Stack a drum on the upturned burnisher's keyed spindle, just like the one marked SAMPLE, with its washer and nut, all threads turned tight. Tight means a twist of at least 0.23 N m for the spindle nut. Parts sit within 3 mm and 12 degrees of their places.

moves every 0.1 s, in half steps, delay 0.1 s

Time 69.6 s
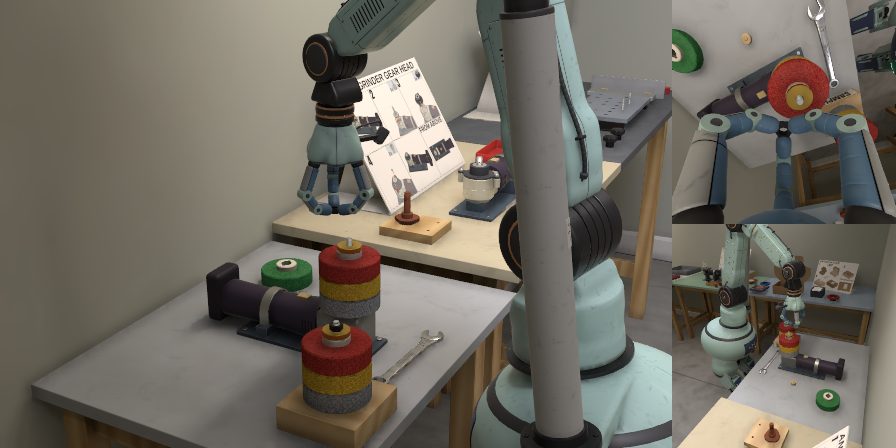C521 R500626589499600500513500401013t500485632i512507632m487507632e551517536

R521520485500450500500
R511518493500462500500
R505514497501476498500
R500508500
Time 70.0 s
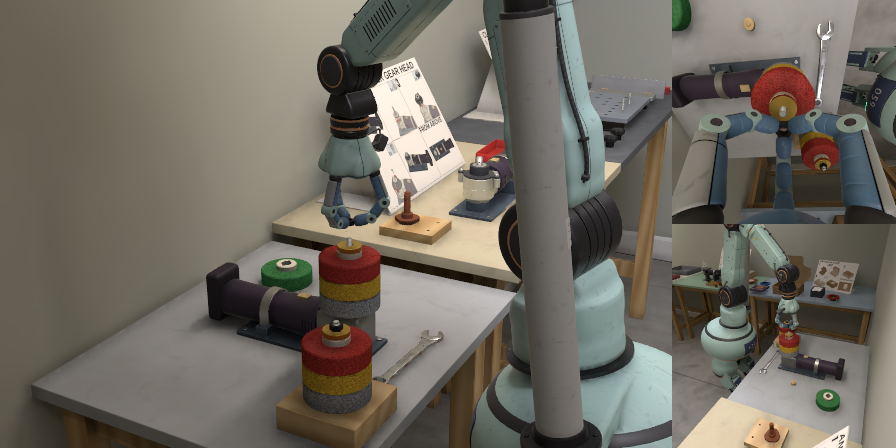C521 R505630586500600500545500411013t500485632i512507632m487507632e553516534

R498504499500498500500t500503498i497498498m503499499
hold
hold
R500500500500500500500
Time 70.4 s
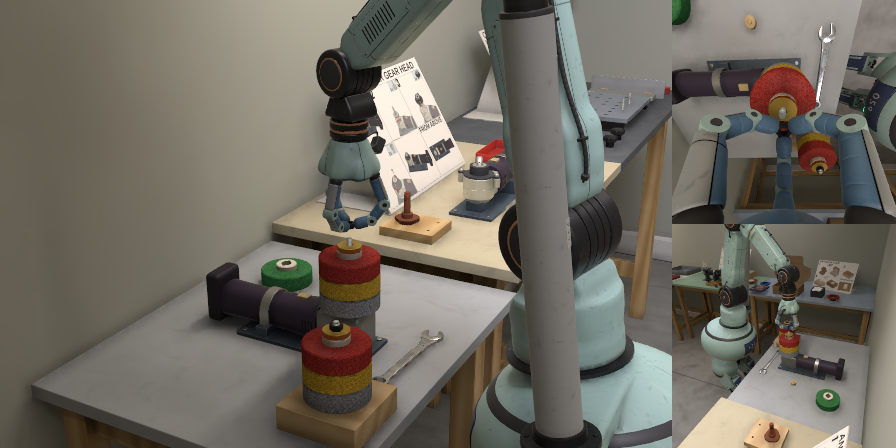C521 R505631586500600500548500412013t500485632i512507632m487507632e553516534

hold
hold
R501502502500498500500
R501506504500494500500
R501508504500494500500
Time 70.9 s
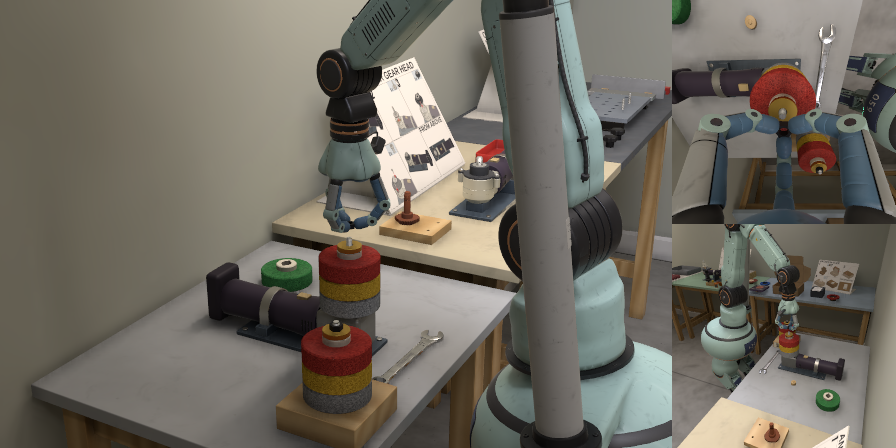C521 R505631587500600500549500413013t500485632i512507632m487508632e553516534

R501508504500496500500
R499510502
R500510500500498500500
R500510500
